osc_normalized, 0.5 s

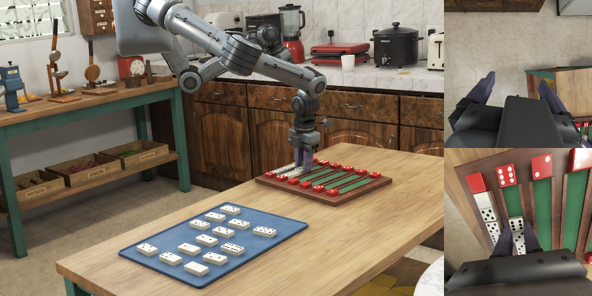R 450 -312 861, -5 10 -99, 47 -87 -11, 26. L 580 255 1057, 41 8 -91, 33 -94 7, 94. Base. Camera -57 -2026 1434, 14 95 -27, 98 -17 -8

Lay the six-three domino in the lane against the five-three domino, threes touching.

[-0.004, -0.004, -0.024, -0.139, -0.078, 0.003, 0.99, 0.000, 0.000, 0.000, 0.000, 0.000, 0.000, -1.00, 0.000, 0.000, 0.000]
